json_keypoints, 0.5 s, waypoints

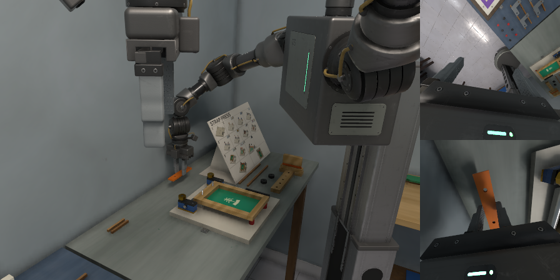R 470 -444 63, 0 0 -100, -85 52 0, 27. L 429 477 586, 0 0 -100, 0 -100 0, 110. Base. Camera 381 856 703, -3 -93 -36, -100 2 2
{"right": {"points": [470.7, -443.6, 182.7, 490.3, -456.2, 62.7, 450.2, -431.5, 62.8]}, "left": {"points": [428.8, 477.4, 706.1, 428.6, 412.4, 586.2, 428.7, 542.4, 586.1]}, "base": [0.0, 0.0, 0.000]}

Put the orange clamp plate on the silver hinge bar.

{"right": {"points": [388.9, -327.5, 231.8, 397.4, -333.1, 111.8, 380.2, -322.7, 111.8]}, "left": {"points": [427.5, 477.2, 706.6, 427.5, 412.1, 586.6, 427.5, 542.1, 586.6]}, "base": [0.2, 0.0, 0.000]}
